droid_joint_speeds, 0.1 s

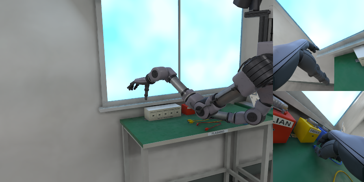R joints 21 -7 68 -69 -76 88, 575 -358 7, 18 -41 -89, 22 -87 44, 14, tips 24 56 117, 24 86 125, 5 85 125, -11 33 67, -26 31 62. L joints 47 -13 78 -14 -65 3, 749 172 234, 40 0 -91, -91 0 -40, 96, tips 15 12 123, 26 -105 124, 5 -106 125, -16 -106 122, -40 -102 103. Torso joints 355. Base. Camera -297 1179 555, 71 -67 -21, -69 -72 -4

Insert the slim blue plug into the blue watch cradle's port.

[-0.04, 0.02, 0.01, -0.01, 0.09, -0.04, 0.84, 0.000, 0.000, 0.000, 0.000, 0.000, 0.000, 0.000, 0.000, 0.000, 0.000, 0.000, 0.000, 0.000, 0.000, 0.000, 0.00, 0.00, 0.00, 0.00, 0.00, 0.00, 0.00, 0.000, 0.000, 0.000, 0.000, 0.000, 0.000, 0.000, 0.000, 0.000, 0.000, 0.000, 0.000, 0.000, 0.000, 0.000, 0.000, 0.000, 0.000, 0.00]
